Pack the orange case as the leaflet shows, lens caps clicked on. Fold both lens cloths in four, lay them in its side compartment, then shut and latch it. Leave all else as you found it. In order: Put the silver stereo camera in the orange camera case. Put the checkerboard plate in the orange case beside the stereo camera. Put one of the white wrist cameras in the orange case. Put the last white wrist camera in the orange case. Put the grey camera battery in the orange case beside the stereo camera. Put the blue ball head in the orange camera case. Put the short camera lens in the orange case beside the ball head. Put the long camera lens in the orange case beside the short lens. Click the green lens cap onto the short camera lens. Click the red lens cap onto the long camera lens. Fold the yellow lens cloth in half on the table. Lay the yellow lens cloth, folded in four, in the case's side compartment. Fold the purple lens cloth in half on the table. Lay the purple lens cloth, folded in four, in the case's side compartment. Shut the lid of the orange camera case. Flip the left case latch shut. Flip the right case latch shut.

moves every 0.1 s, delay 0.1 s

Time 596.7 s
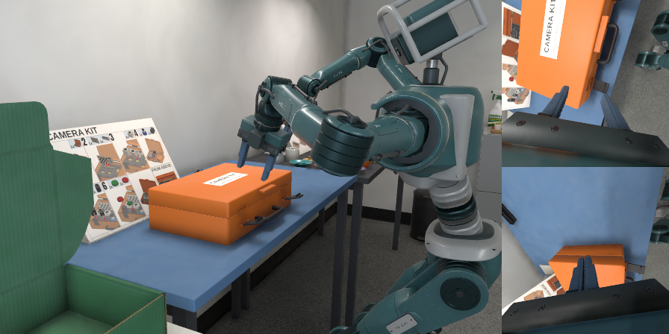C512 R528556612462593499584534457001e610476647 L503555516475592532583537458060e540524432

B477536501
B477535501
B478534502
B479532502
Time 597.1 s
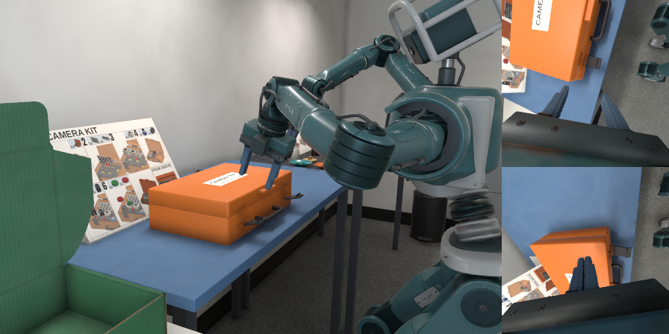C512 R530556592462593499584534458001e611476628 L505555496475591532583537459060e542524412

B481530502
B483527501
B485523501
B488519501
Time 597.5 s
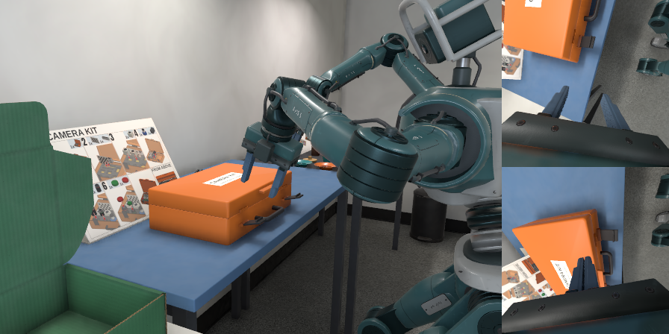C512 R531556576462593499584534458001e612476612 L507555480475591532583537459060e544524395

B490515501
B493511501
B496507500
hold
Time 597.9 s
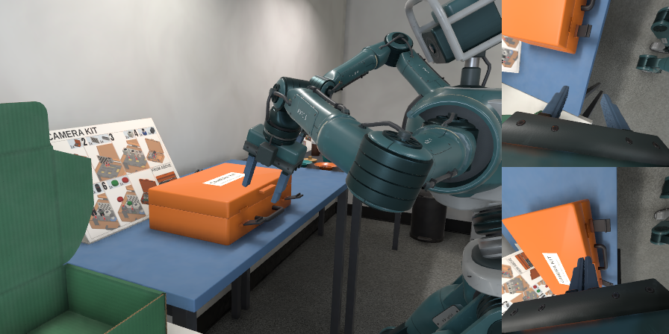C512 R531556568462592499584534459001e612476603 L507555472475591532583537459060e545524387

hold
hold
hold
hold
R493500499 L502504504500500501495
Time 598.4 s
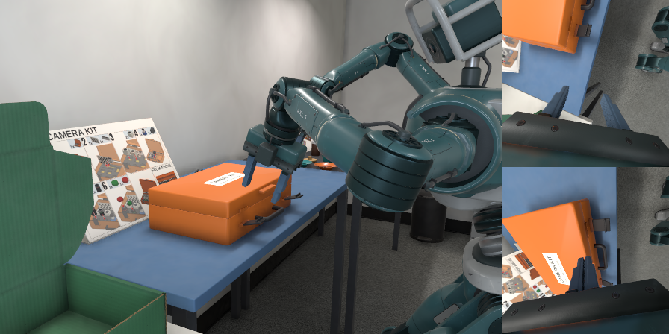C512 R531556568462592499584534458001e613476603 L507555472475591532583537459060e545524386

R485500498500500501500 L504509510
R476501496499500502500 L505515515501500502495
R469500494499500502500 L506519520502501503500
R466501492499500502500 L507522523502501504495
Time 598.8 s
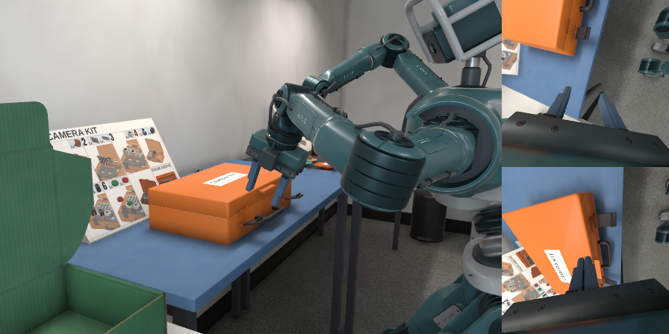C512 R525556567461592498584535458001e608478601 L509558476473591532583539459052e543524388

R465502491499499503500 L507523525502500504500
R465502491 L507523526501500504495
R466502491500500503500 L506523525501501504500
R467503490499500503500 L505523525502501503495
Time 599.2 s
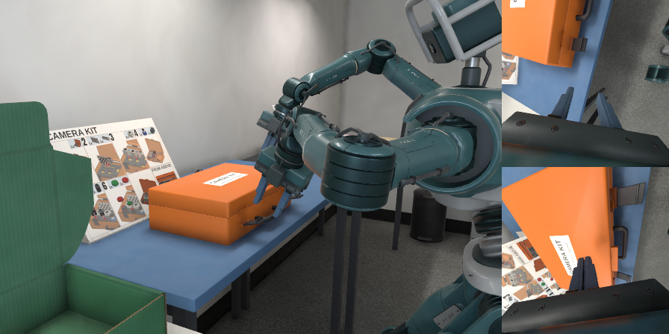C512 R510557563458591497583537458001e596483596 L512568487468588534580545460042e536526394

R468503489499500503500 L505522525502500504500
R470504489499500503500 L505522526502500504495
R470505488499499503500 L504523526502500505500
R471508488499499503500 L503523526502500505495e484513529
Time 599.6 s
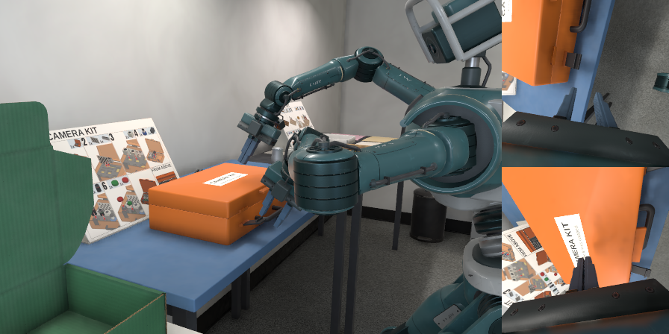C512 R495559558455589496582539458001e586489589 L514579499463585537577550460032e528531404

R473511488499499503500 L502522526502500505500
R477513488498499503500 L498518522501500504495
R481514490498499502500 L495515516500499502500
R487511493499499502500 L494511511500499501495
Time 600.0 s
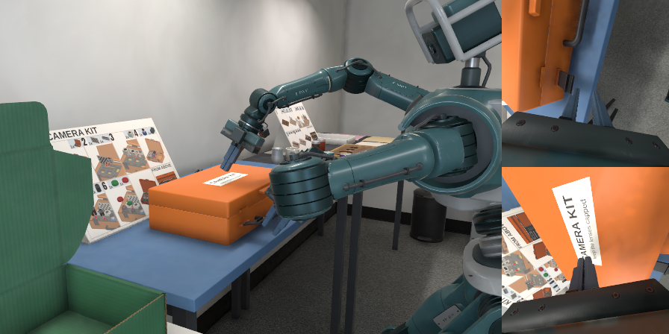C512 R483563553452587493581541458001e578497583 L514588510457582538573557462022e522538415

R492507495 L495508507
R496503498 L497503503500501500495
hold
R500500500 L499500500501500500497
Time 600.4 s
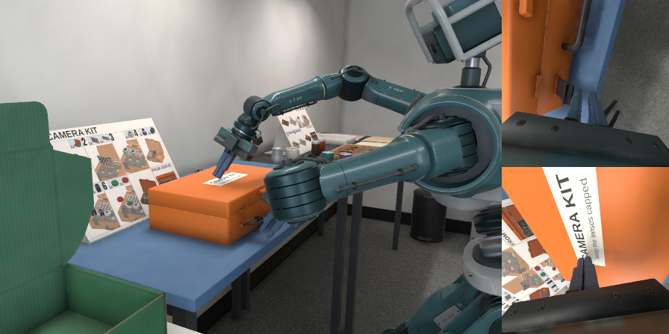C512 R479567550450586491581542458001e575502580 L512592513456581538573557462012e520540419

hold
L500500500500500500497
hold
hold
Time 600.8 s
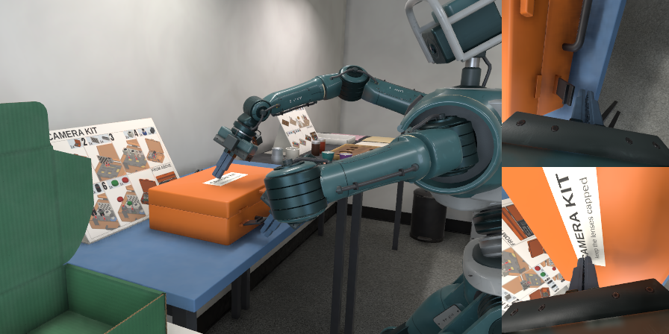C512 R479567550450586492580542458001e575502580 L512592513456581539573557462000e520540419

R500504500
R500509500
R500511500
R500510500
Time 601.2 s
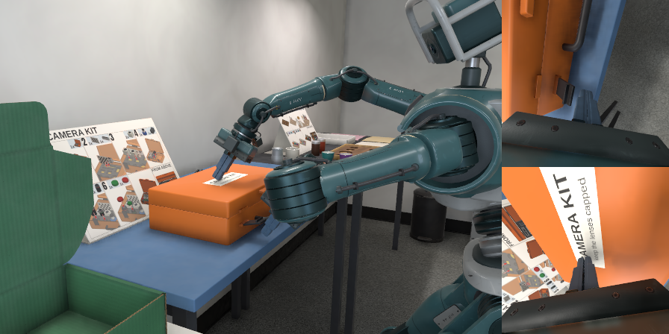C512 R479569550450586492580542458001e575502580 L512592513456581539573557462000e520540419

R500510500
R500511500
R500511500
R500512500
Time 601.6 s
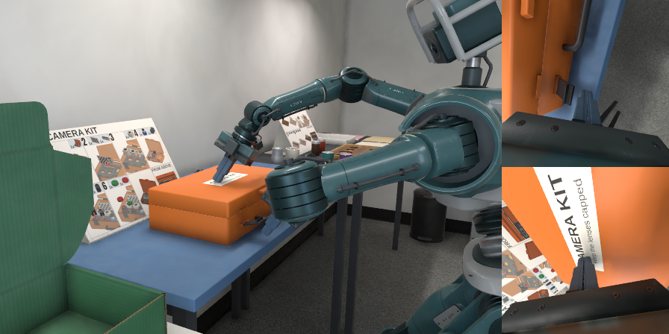C512 R479570550449586492580543458000e575503580 L512592513456581539573558462000e520540419

R499513500
hold
R499514500
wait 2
L498500501
L496499502
L494498503
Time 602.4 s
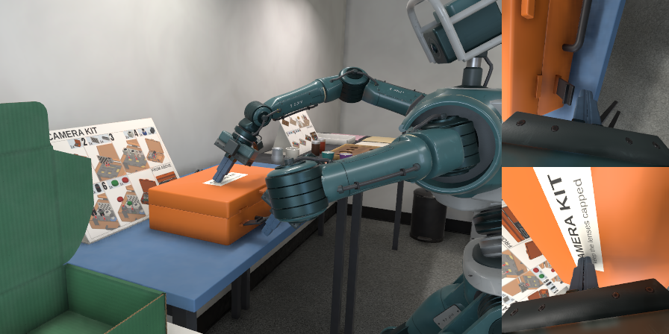C512 R479570550449586492580544458000e575503580 L512591514456581539572558462000e520540419

L495497503
L496496502
L496496501
L496496501
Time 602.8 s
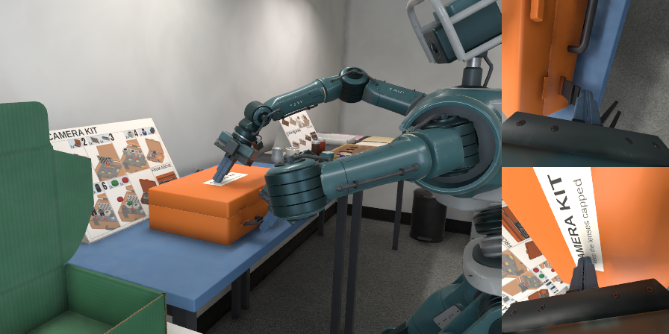C512 R479570550449586492580544458000e575503580 L511589514456581539573557462000e520539419

L496496501
L497496501
L497496502
L497496502
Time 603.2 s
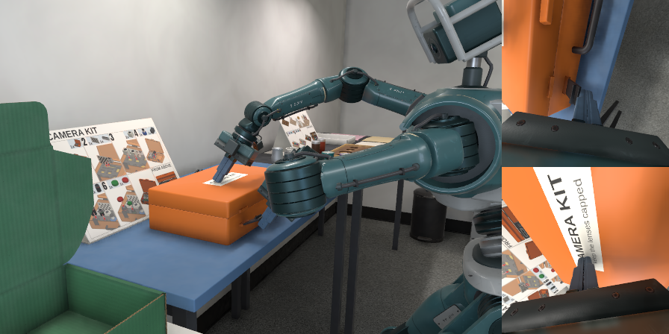C512 R479570550449586492580544458000e575503580 L510587514456581539572558462000e520538419

L496496502
L496496502
L496497502
L496497502
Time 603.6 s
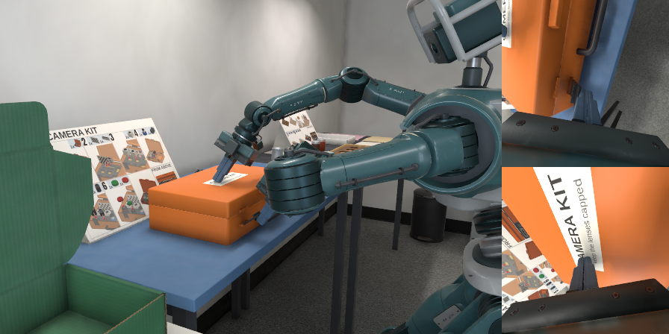C512 R479570550449586492580544458000e575503580 L509585515456581539573557462000e519537420

L495497502
L495497503
L495497503
L495498503
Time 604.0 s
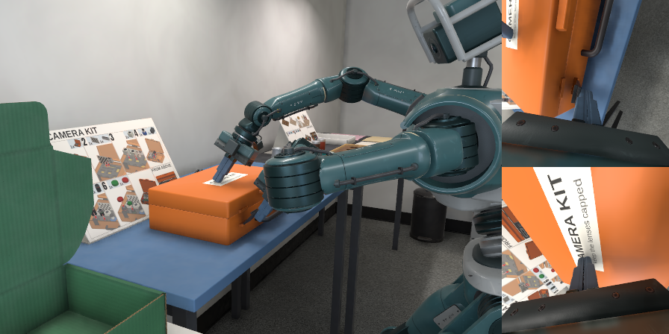C512 R479570550449586492580544458000e575503580 L507583516456581539573557462000e519536420

L494498502
L494498502
L494497502
L495497503
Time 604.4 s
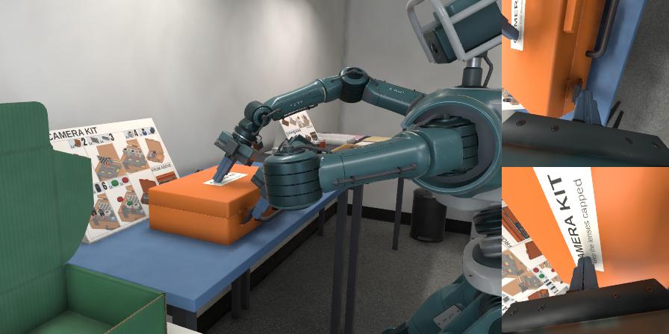C512 R479570550449586492580544458000e575503580 L506581517456581539573557462000e519535421

L495498503
L495499502
L495500502
L495500502
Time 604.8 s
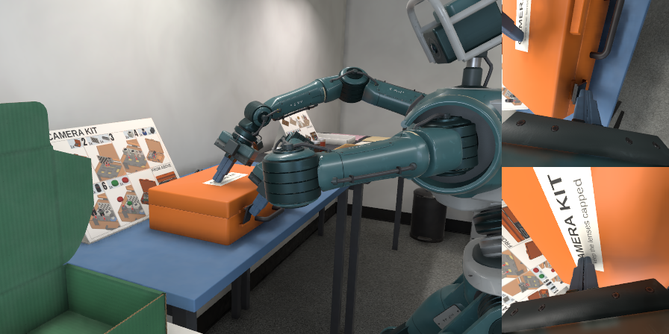C512 R479570550449586492580544458000e575503580 L504580518456581539573557462000e518535422

L496500502
L496500502
L496500502
L496500502
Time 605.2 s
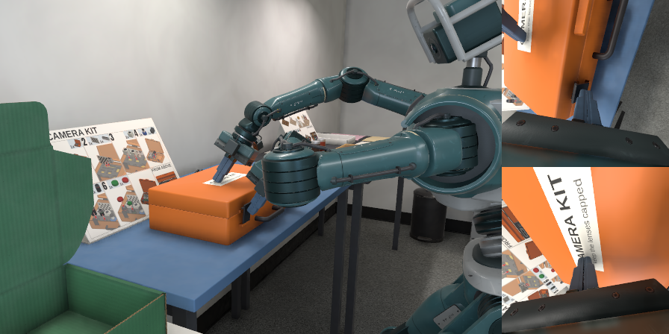C512 R479570550449586492580544458000e575503580 L503579518456581539573557462000e518534422

L496501502
L495501502500499500500
L495500502
L494500503
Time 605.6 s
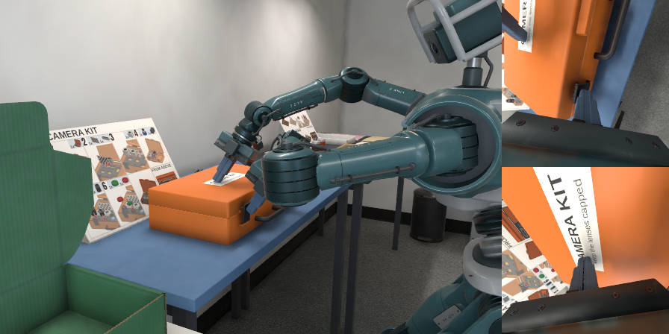C512 R479570550449585492580544458000e575503580 L502579518456581538573557462000e518534423

R499515500
hold
hold
hold
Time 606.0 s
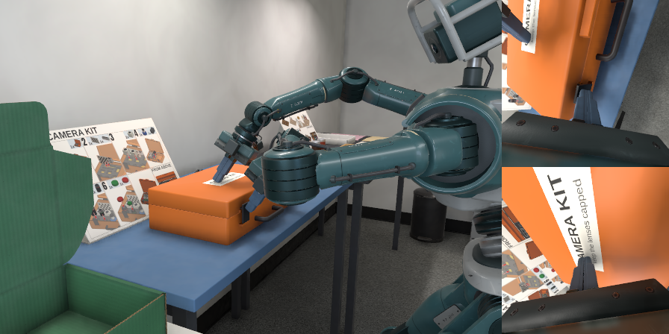C512 R479570550449585492580544458000e575503580 L502578519456581539573558463000e518534423

hold
hold
hold
hold
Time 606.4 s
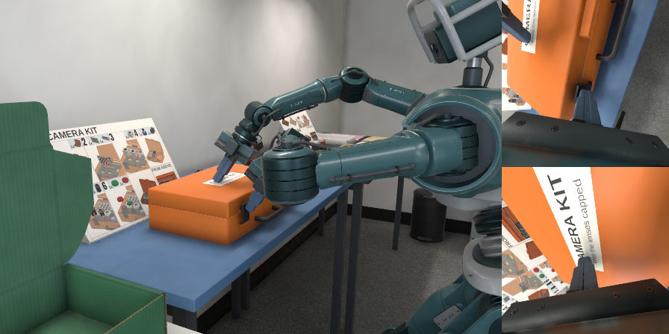C512 R479570550449585492580544458000e575503580 L502578519456581539573558463000e518534423

R500510500 L498505500
R500505500 L500504498
R502497501 L502503497
R504488502499500499500 L504501496
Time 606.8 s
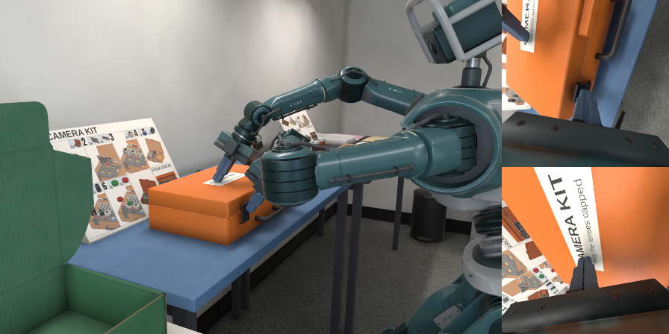C512 R479570551449586492580543458000e575503580 L502579518456581538573557463000e518534423

R507485504 L505497496
R508486505500500500500 L503494496500501499500
R513491508501500500500 L500490497500501498500e501492495
R519495510502500500500 L499486498501501498500e501489495
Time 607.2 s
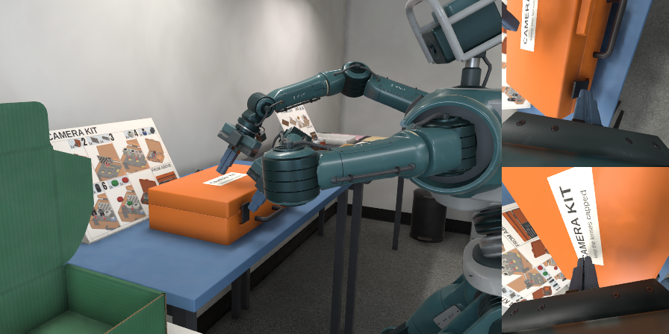C512 R483564553450586491580543458001e577499583 L503577517457582539573557462000e519534421

R525496515502501500500 L499481498501502497500
R531496517 L498478497501502497500
R536496519501501499500 L496479498501502497500
R539497520502501499500 L497482499501502497500
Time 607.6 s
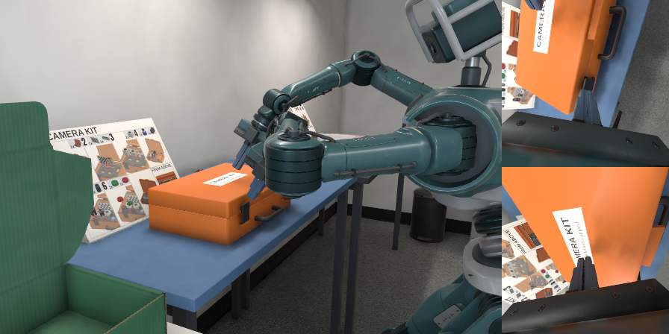C512 R495562559450586494580544458001e586491590 L503568516461583541575554461000e519529418

R540498519 L496487502501501497500
R541499518502501500500 L494492506500501497500
R539499515 L489494512500501497500
R537500511502500499500e529497520 L485495516501501497500
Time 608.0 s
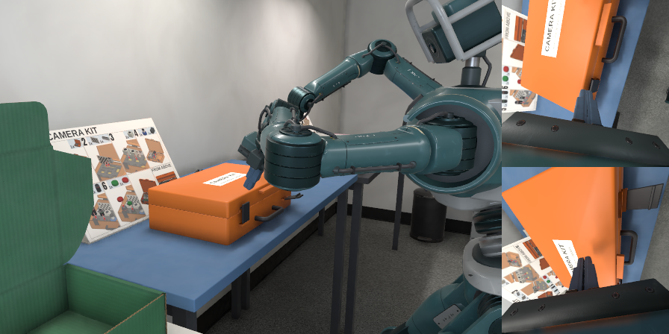C512 R513561568449586497579545459001e600482599 L500563518466584543576551460000e519527419

R534502507502501499500e526507523 L482497520501501497500
R530503504502501500500e522510521 L482498522501501497500
R524503501502501500500e516509516 L486498518501501498500
R519504498e511511514 L491499513501501499500
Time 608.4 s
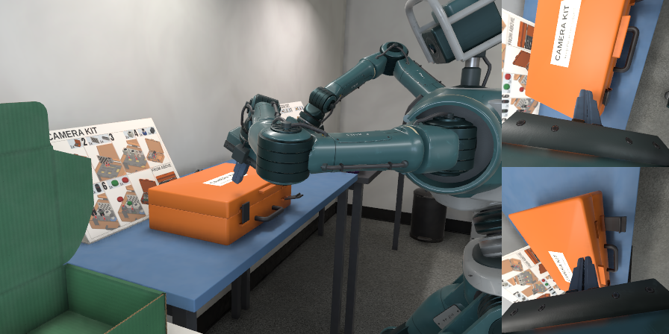C512 R527561571449586500579547459001e611483608 L493561526471585544578548459000e516526427

R517506496501500500500e508523518 L493500511500501499500
R517506496e508550530 L493500512500500498500
R519507498502500500500e507572534 L494501518
R523510499502501501500e509574526 L495502526500500499500
